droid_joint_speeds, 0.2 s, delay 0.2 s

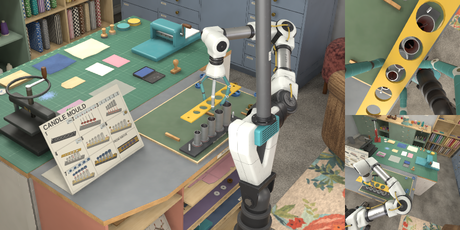R joints 138 56 -104 124 -61 94 65, 357 -168 1045, 1 0 -100, -100 -2 -1, 68, tips 0 -44 199, 32 21 199, -33 21 199. Torso joints 255. Base. Camera -770 1439 2275, 54 -64 -55, -76 -65 1

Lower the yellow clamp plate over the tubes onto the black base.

[-0.09, 0.01, -0.02, 0.06, -0.10, -0.07, 0.04, 0.70, 0.000, 0.000, 0.000, 0.000, 0.000, 0.000, 0.000, 0.000, 0.000, 0.000, 0.000, 0.000, 0.00]
